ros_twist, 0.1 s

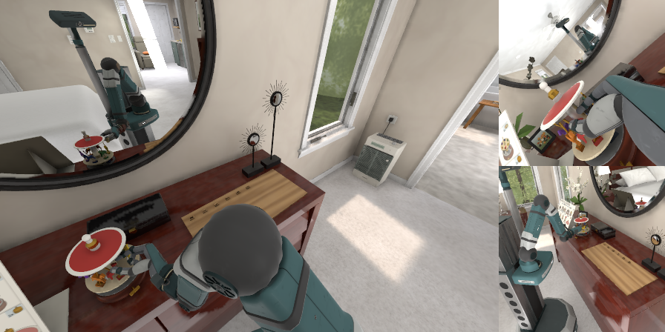R 270 541 148, -22 98 -3, 98 22 -1, 7, tips 15 32 125, 15 62 125, 6 44 74. Base. Camera 27 174 675, 80 0 -60, 0 -100 0

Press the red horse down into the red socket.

twist: {linear: {x: -0.010, y: 0.055, z: 0.006}, angular: {x: 0.00, y: 0.01, z: 0.06}}
gripper: {position: 0.007}
thumb: {thumb_x: 0.000, thumb_y: 0.000, thumb_z: 0.000}
index: {index_x: 0.000, index_y: 0.000, index_z: 0.000}
middle: {middle_x: 0.000, middle_y: 0.000, middle_z: 0.000}
cmd_vel: {linear: {x: 0.000, y: 0.000}, angular: {z: 0.00}}
